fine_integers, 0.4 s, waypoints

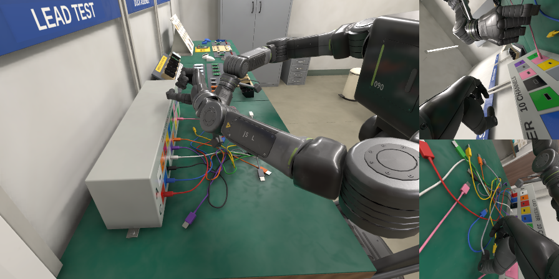R 543 -179 24, 42 -13 -90, 20 98 -5, 20, tips 19 20 106, 18 67 108, 6 43 74, -10 41 66, -21 39 59. L 660 -90 208, 89 -45 2, 44 87 -22, 10, tips 17 -29 107, 17 -65 108, 6 -43 74, -10 -40 66, -22 -39 59. Base. Camera 569 512 431, -2 -83 -56, -100 4 -2
54310,-17905,2357,2579,26783,-1326,2033,1884,1960,10564,1756,6670,10787,579,4316,7407,-958,4051,6575,-2107,3921,5935,66020,-9020,20794,1928,15654,-5436,999,1732,-2918,10657,1744,-6511,10783,607,-4322,7417,-968,-3972,6577,-2177,-3945,5907,0,0,0

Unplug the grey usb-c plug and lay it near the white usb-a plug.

54226,-18199,2281,1577,26867,-1202,2039,1984,1959,10664,1753,6659,10788,574,4319,7420,-969,4099,6502,-2055,3959,5915,66011,-9029,20801,1925,15653,-5439,1027,1737,-2880,10682,1717,-6458,10760,601,-4337,7475,-968,-3972,6584,-2148,-3954,5863,-7,-1,-2
